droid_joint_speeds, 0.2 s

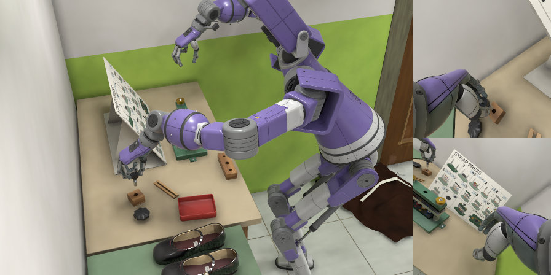R joints 147 82 -101 118 89 -66 19, 482 -299 222, 0 0 -100, 94 34 0, 43, tips 15 18 124, 24 76 125, 6 76 126, -10 41 66. L joints 132 51 -110 93 62 -60 68, 633 271 114, 1 -1 -100, -97 -26 0, 20, tips 15 -27 124, 24 -62 126, 6 -63 125, -10 -41 61. Torso joints 367. Base. Camera 335 1490 1155, 4 -80 -59, -100 -2 -3

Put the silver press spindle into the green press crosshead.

[0.00, 0.00, 0.00, 0.00, 0.00, 0.00, 0.00, 0.55, 0.000, 0.000, 0.000, 0.000, 0.000, 0.000, 0.000, 0.000, 0.000, 0.000, 0.000, 0.000, 0.24, -0.09, 0.19, 0.42, 0.09, -0.52, 0.27, 0.94, 0.000, -0.017, -0.006, 0.001, 0.009, -0.005, 0.001, 0.010, -0.006, 0.000, -0.005, -0.013, 0.000, 0.000, 0.000, 0.00]
